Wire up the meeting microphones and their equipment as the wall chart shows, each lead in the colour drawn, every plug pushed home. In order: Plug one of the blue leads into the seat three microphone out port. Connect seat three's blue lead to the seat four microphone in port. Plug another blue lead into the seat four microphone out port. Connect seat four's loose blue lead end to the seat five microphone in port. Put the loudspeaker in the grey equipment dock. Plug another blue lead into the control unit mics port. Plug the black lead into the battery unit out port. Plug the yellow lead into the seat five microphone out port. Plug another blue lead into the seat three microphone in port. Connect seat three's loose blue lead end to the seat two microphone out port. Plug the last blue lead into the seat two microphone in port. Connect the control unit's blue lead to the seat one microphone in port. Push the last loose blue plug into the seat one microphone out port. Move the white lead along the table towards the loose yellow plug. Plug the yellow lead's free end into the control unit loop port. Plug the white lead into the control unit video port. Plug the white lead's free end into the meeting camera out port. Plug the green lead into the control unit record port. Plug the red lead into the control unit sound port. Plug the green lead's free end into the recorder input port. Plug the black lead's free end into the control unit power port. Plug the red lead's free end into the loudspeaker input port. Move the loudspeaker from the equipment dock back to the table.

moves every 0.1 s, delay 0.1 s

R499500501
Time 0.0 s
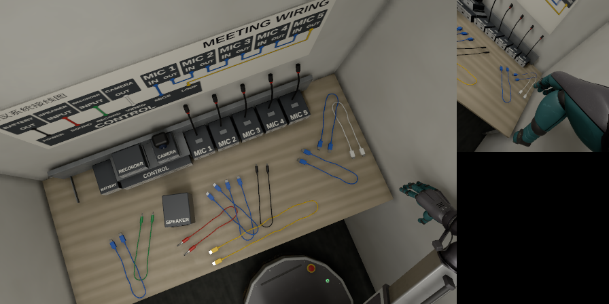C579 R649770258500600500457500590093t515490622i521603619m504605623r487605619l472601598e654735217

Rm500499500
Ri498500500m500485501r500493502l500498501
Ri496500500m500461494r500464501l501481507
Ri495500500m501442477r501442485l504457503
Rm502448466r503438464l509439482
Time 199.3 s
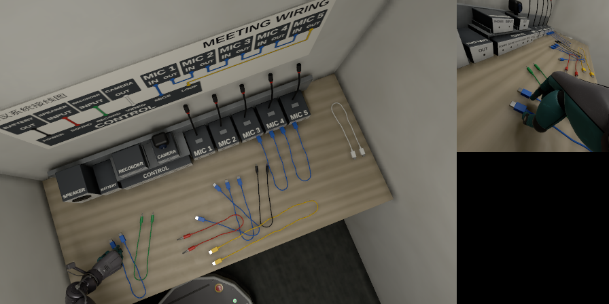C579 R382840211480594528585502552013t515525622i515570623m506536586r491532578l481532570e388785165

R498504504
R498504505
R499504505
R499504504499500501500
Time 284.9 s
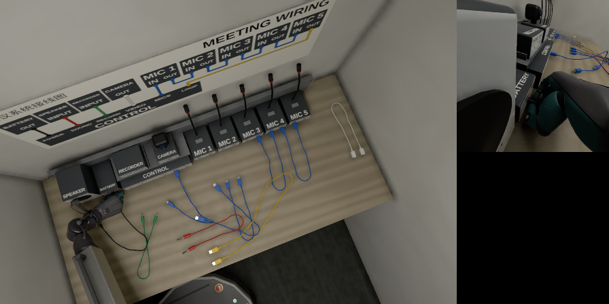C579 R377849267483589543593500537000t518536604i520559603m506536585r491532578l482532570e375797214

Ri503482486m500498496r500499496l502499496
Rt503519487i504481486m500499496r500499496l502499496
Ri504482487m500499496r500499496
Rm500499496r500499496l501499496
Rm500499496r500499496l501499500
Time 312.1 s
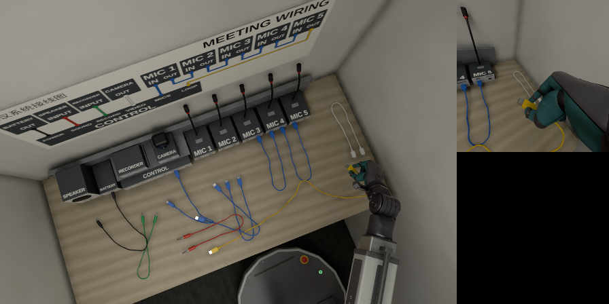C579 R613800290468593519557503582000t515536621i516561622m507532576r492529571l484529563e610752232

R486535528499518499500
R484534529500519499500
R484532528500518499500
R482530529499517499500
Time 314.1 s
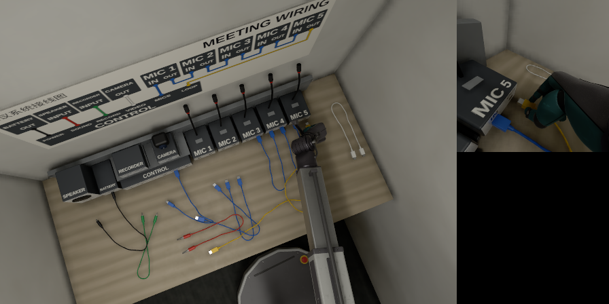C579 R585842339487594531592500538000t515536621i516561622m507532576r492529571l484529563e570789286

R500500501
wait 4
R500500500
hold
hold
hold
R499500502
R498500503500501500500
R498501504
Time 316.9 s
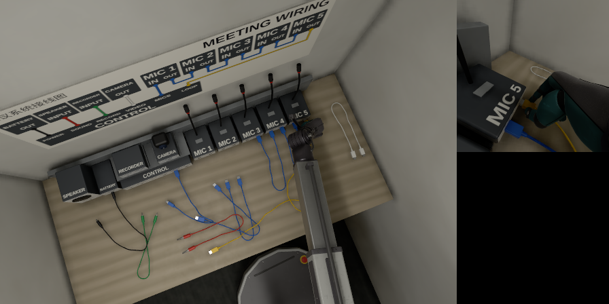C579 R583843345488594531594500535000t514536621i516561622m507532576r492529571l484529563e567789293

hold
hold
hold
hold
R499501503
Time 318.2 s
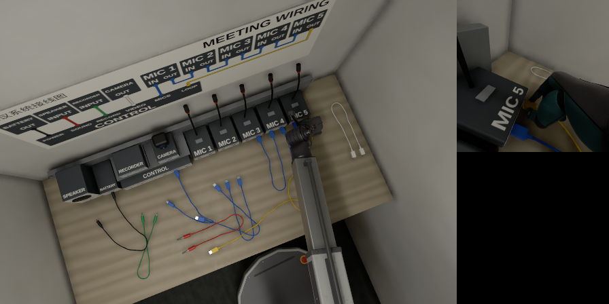C579 R582843347490594531595500531000t511537621i516562622m507532576r492529571l484529563e566789296

R496501506500501500500
R496501506500501500500
R497501506
hold
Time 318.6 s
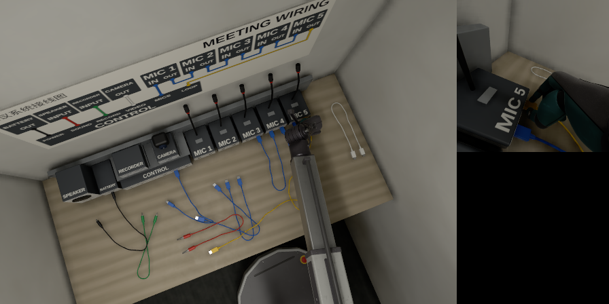C579 R582843348490595531596500530000t511537620i516562622m507532576r492529571l484529563e565790297

hold
R498501503t505514494i503483495r500500499l500500501
R498501502t501500500i500499500r500500499l500500499
Rt500499500i500501500r499500500l501500500
R499501501r499500500l501500500
Rt500499500i499500500r500500501
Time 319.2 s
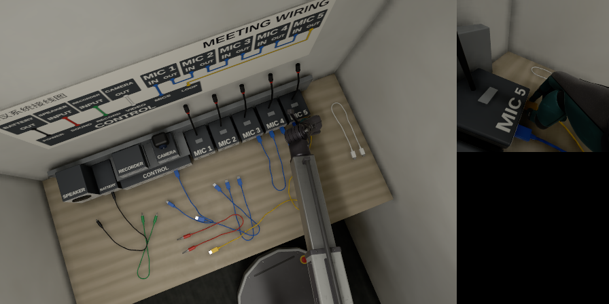C579 R581843348490594531595500530000t510535621i515564622m507532576r492529571l483529562e565789297

R500500499i500501500r501500500
R501494497t501495500i500504500m500500501l500500501
R501487495t503490500i500508500m500501503r500501502l500500502
R502482494t504492501m500501505r499501503l499502506
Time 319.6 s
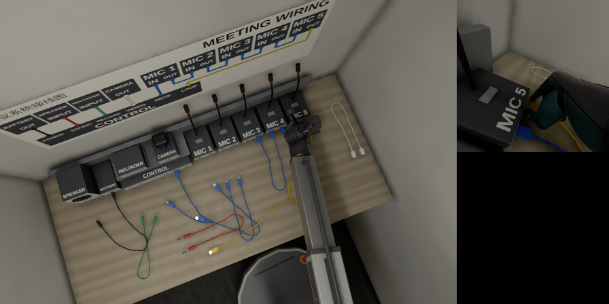C579 R582841347490594531595500530002t511532621i515566623m507532577r492529572l483529563e565787296

R502483494i499503500m500501503
R501489497m500501503r499501503
R500495499i500498500m500501503r500501503
Rt501500500l500501502
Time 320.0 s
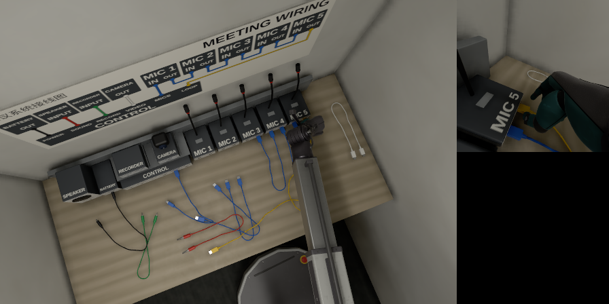C579 R582835345490594531595500530012t514525622i515571623m507533581r491531576l482531568e565783294

Rm499501503l500501502
R499499499m499501503l500501502
R492494493
R484489485m500501502
R475486476m500502501l500501501
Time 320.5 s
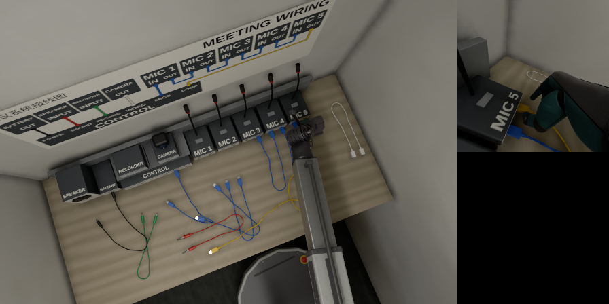C579 R580834343490594531595500530012t515525622i515570623m506534585r492531578l482532570e563781291

R470488470500501500500
R465492466m500501501
R463497464
R461500463
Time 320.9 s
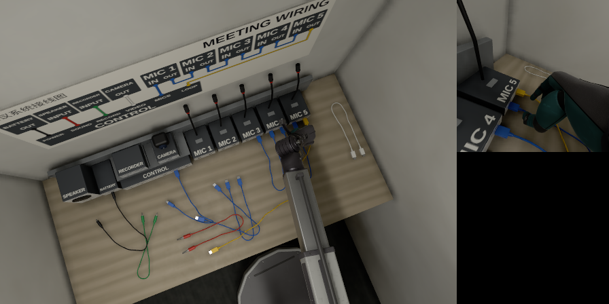C579 R567829330490594532596500529013t515525622i515570623m506536586r492531578l482532570e551777277

R461500462
R461500462500500501500
R461501462
R461501462499500501500
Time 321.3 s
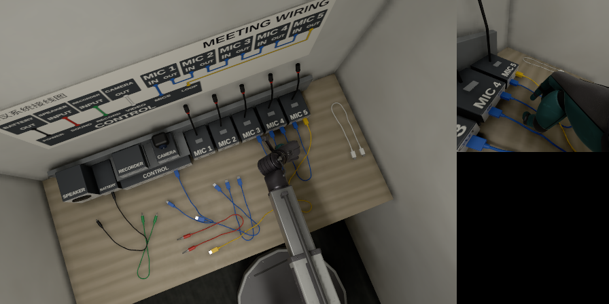C579 R551829314490594532596500529013t515525622i515570623m506536587r492531578l482532570e538777262

R462501463499501501500
R462500463
R461501463
R461504463
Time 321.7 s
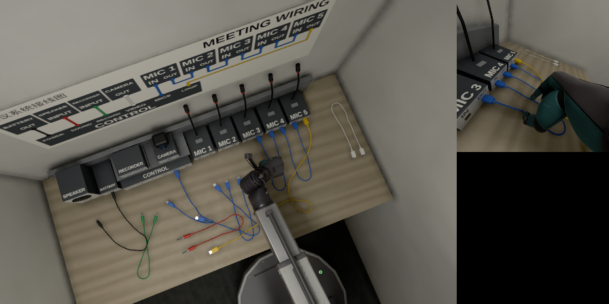C579 R536829298490594532596501528013t515525622i515570623m506536587r492531578l482532570e525777247

R463508465499500501500
R465513467
R470517471500500501500
R475517476500500501500
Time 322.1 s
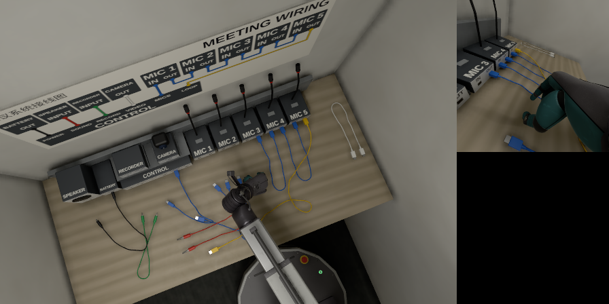C579 R521833283489594532596501528013t515525622i515570623m506536587r492531578l482532570e513781235

R481515482
R486512487
R490509491
hold
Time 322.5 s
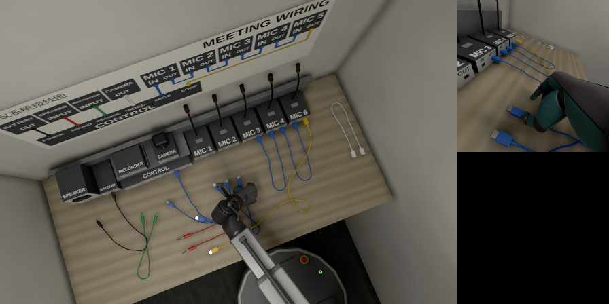C579 R513839275489594533596502528013t515525622i515570623m506536587r492531578l482532570e508785230

R499502499
hold
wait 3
R501500502
hold
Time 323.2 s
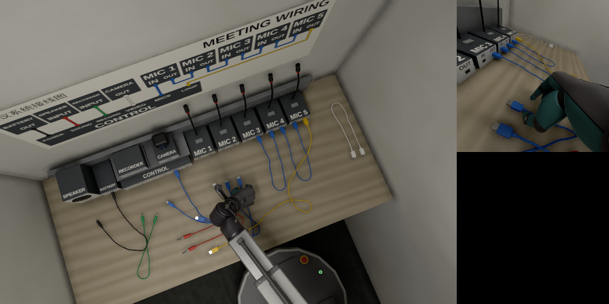C579 R512840274489594532596502528013t515525622i515570623m506536587r492531578l482532570e508785229

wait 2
R500501501
R500502503
R499503505
R499503506
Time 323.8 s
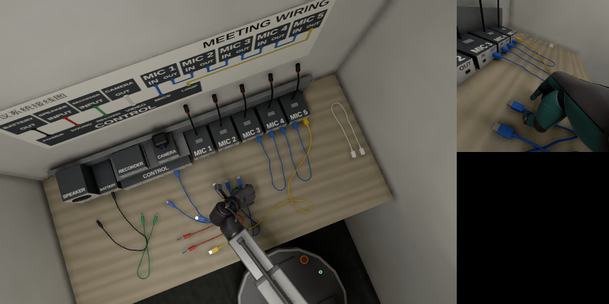C579 R512840275489594532596502528013t515525622i515570623m506536587r492531578l482532570e508785230

R499503506
R500503505
R500503505500500501500
R499503505
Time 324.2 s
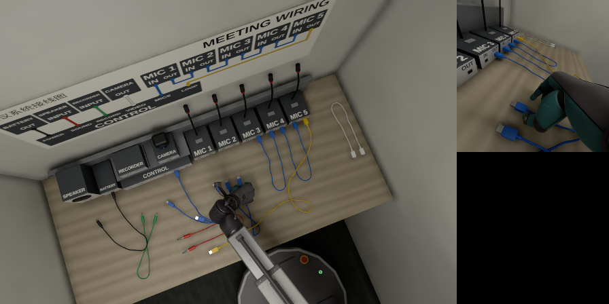C579 R512841277489594532596502528013t515525622i515570623m506536587r492531578l482532570e507787232

R499503505
R499503505
R499503505
R499503505
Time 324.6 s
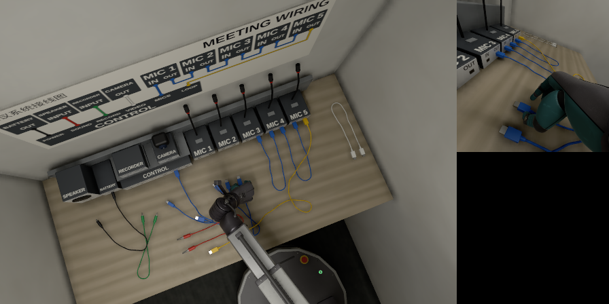C579 R511843279488594532596503528013t515525622i515570623m506536587r492531578l482532570e507788234

R500504504
R500505503
R500505502
R500505502
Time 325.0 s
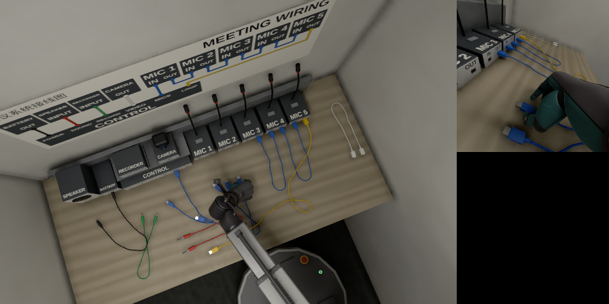C579 R511844280488594532596503528013t515525622i515570623m506536587r492531578l482532570e506789235

R500505501
R501505501
R501505501
R501504501
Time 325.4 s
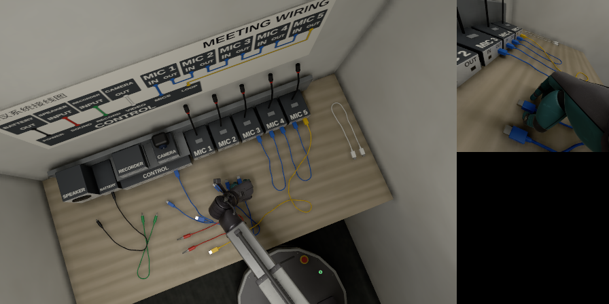C579 R511846280488594532596503528013t515525622i515570623m506536587r492531578l482532570e506791235

R500503500
R500502500
R500502501499499500500
Rt500507499i500496500m500500499r500500499l501500500
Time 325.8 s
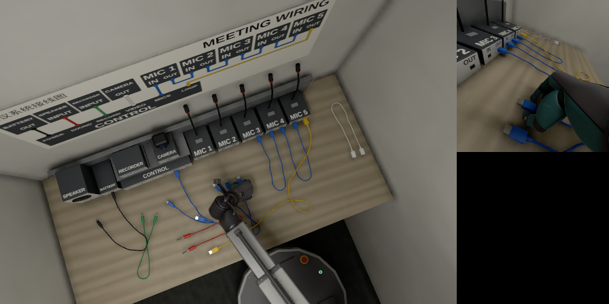C579 R511847280488594532596503528012t515526621i515570623m506536587r492531578l482532570e506792235

R500502501500500500500t501516495i502486497m500499496r500499496l501499497
Rt502525491i503476494m500498496l501499496
Rt499493501i499504500m500500501r499500500l500500501
Rt499488503i498509501m500501503r500501502
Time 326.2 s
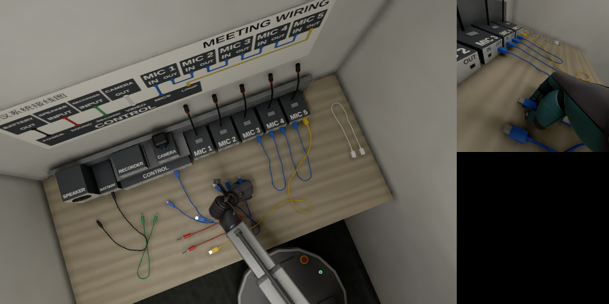C579 R511847280488594532596503528000t516536619i516563622m506535583r492530576l482532567e506792235

Rt499486503i499510501r500501502l500501502
Rt500490502i499510501l500501502
R501501501
R501499501t499494502i499506501
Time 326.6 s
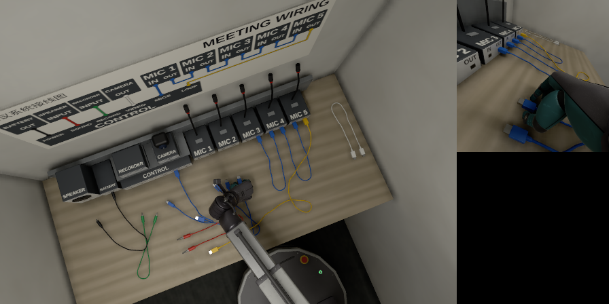C579 R511847280488594532596503528013t516525622i515570623m506536587r492532578l482532570e506792235

R500498501
Rt499498501i500499500
Rt500504499i501495500
Rt500505499
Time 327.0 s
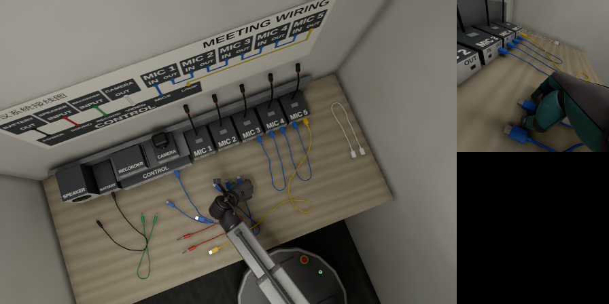C579 R511847280488594532596503528021t515520623i515574623m506536587r492532578l482532570e506791235

Rt500505499i500497500
Rt500505499i500495499
Rt500505499i500492499
Rt500505500
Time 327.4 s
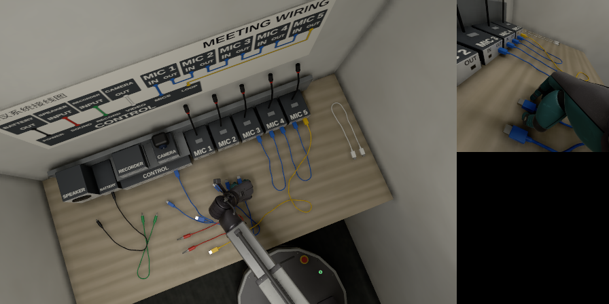C579 R511847280488594532596503528011t515526622i515568623m506536587r492532578l482532570e506791235

Ri500499500
Rt500503500i500499500
Rt500504500
Rt500505500
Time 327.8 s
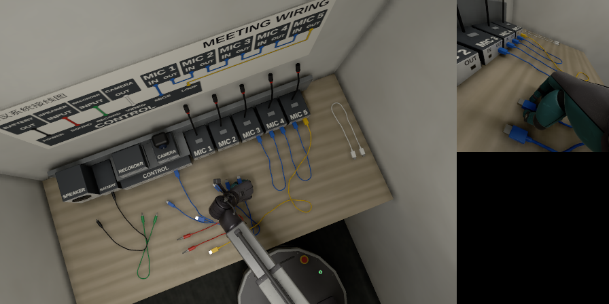C579 R511847280488594532596503528006t515530622i515564622m506536587r492532578l482532570e506791235

Rt500505500i501497500
Rt500505500i501496499
Rt500504498i500495499
Rt502516493i502484495m500499497r500499496l501499498
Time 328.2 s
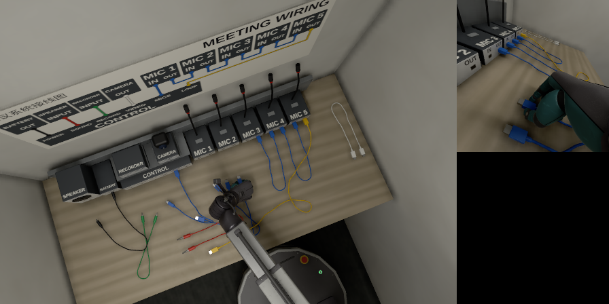C579 R511847280488594532596503528001t515533622i516563622m506536587r492532578l482532570e506791235

Rt503526487i504473490m500498496l501499496
Rt504529485i506469488m500498496r500499496l502499496
Rt504528486i505470488m500498496r500499496l502500496
Rm500498496r500499496l502500496
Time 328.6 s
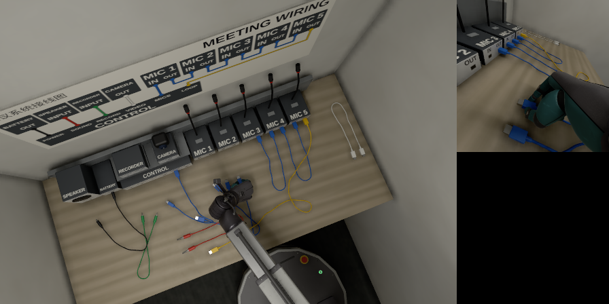C579 R511847280488594532596503528000t515536621i518561622m506535583r492531575l482531567e506791235

Rm500499496r500499496l501499496
Rm500499496r500499496l501499496
Rl501498501
hold
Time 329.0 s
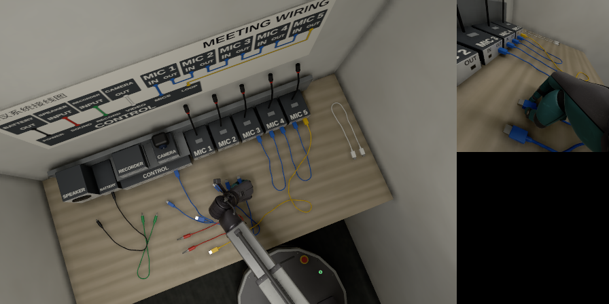C579 R511847280488594532596503528000t514536621i516561622m506533577r492529571l484529562e506791235

hold
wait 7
R502491503
R504483506
R511484517
